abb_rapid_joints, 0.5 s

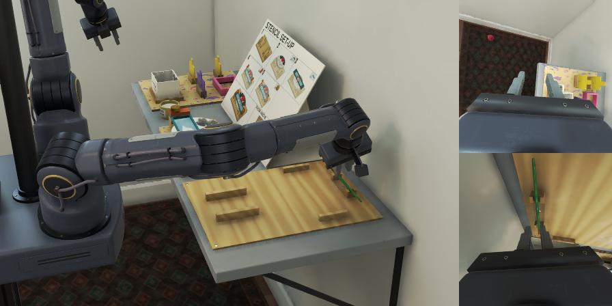R joints 25 67 55 48 138 -67 -85, 695 -180 52, 23 50 -83, -97 1 -26, 18. L joints 79 -10 18 112 -16 27 -137, 248 599 165, 23 49 -84, 96 1 27, 45. Torso joints 447. Base. Camera 42 -1453 838, 25 85 -47, 96 -29 -1
T_ROB_R: MoveAbsJ [25.3,67.1,55.4,48.3,138.3,-67.2,-85.2], vmax, fine, tool0;
T_ROB_R: g_MoveTo 18.4;
T_ROB_L: MoveAbsJ [78.7,-9.9,18.2,112.2,-16.3,27.3,-136.5], vmax, fine, tool0;
T_ROB_L: g_MoveTo 44.7;
Set_torso [446.9];
Set_base [0.0,0.0,0.0];

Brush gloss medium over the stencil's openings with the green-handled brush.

T_ROB_R: MoveAbsJ [26.0,68.4,54.8,49.6,137.3,-64.8,-85.3], vmax, fine, tool0;
T_ROB_L: MoveAbsJ [78.8,-9.9,18.4,112.3,-16.5,27.3,-136.3], vmax, fine, tool0;
Set_base [0.2,0.1,0.0];
